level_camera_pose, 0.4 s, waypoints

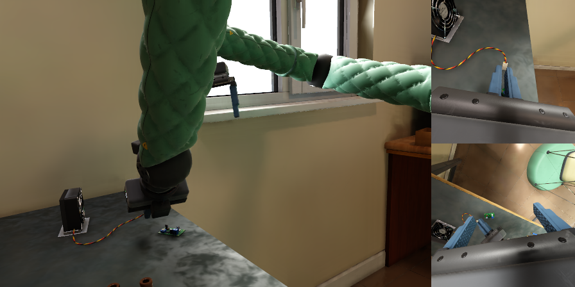R -13 66 768, 10 97 -21, 97 -14 -19, 110. L -151 249 645, -30 67 68, 92 1 39, 7. Camera 293, -1 17 99, 100 6 0
R497517442510597479597486481110 L462562411470567568592501539007

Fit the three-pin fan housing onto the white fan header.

R489521438513595472573472437086 L464561411466557575591501541000
